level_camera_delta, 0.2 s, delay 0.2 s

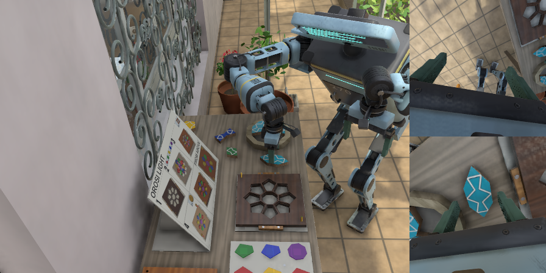R 151 1038 1105, 0 100 0, -35 0 -94, 71. L 386 805 867, 0 100 0, -69 0 72, 110. Base. Camera 1085, -7 64 76, 99 11 0

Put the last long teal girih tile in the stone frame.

R500512499500500500500 L500500500 B500500500
